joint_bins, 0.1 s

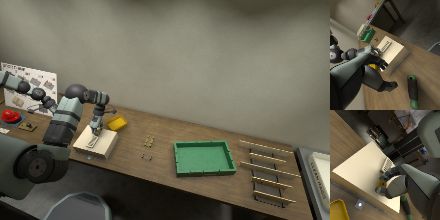R joints 117 -6 -1 81 -34 -69 -139, 436 -137 81, 0 0 -100, -99 15 0, 20, tips 13 22 104, 20 54 105, 5 56 105, -8 34 50. L joints 138 14 17 119 -15 -21 -81, 399 60 149, -2 2 -100, 2 100 2, 47, tips 13 -9 104, 20 -69 105, 5 -69 105, -8 -34 55. Torso joints 782. Base. Camera -93 -661 972, 67 14 -72, 26 -97 5

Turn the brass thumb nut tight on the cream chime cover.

129 140 135 134 134 138 147 19 128 128 128 128 128 128 128 128 128 128 128 128 128 128 128 128 128 128 128 150 128 128 128 128 128 128 128 128 128 128 128 128 128 128 128 128
